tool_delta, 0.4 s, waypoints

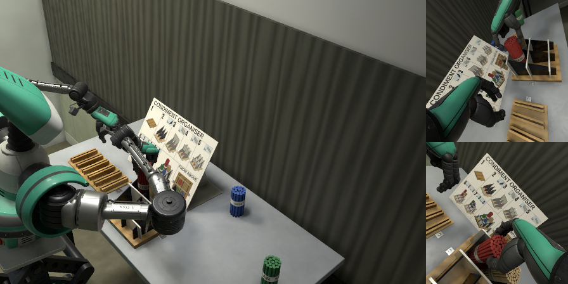R -211 992 1277, -1 100 2, 55 -1 83, 46, tips 15 15 124, 24 74 125, 6 77 125, -10 43 56, -22 42 51. L -364 991 1434, 0 100 -1, -99 0 14, 26, tips 15 -27 124, 24 -67 125, 6 -67 125, -10 -40 66, -22 -39 60. Base. Camera 1194, 2 56 82, 100 -4 0

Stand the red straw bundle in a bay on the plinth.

R500500501500500500505t500497500i500503500m500503500r500500500l501500500 L500500500500500500501t500500500m500500500r500500500l501500499 B500500500
